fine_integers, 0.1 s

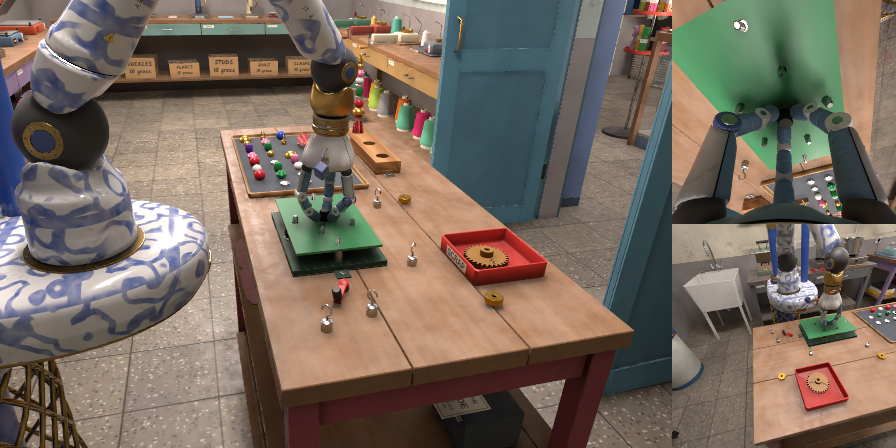R 436 92 906, -4 5 -100, -61 79 6, 17, tips 0 -15 145, 15 9 146, -14 8 147. Base. Camera 219 -740 1300, 25 87 -44, 96 -27 2
43620,9226,90634,10110,-29538,-866,1651,0,-1498,14539,1477,858,14634,-1441,844,14675,0,0,0

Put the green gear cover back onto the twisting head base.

43711,9176,91810,10108,-29539,-865,3002,0,-2498,14639,2177,1258,14634,-2241,1344,14676,6,3,1
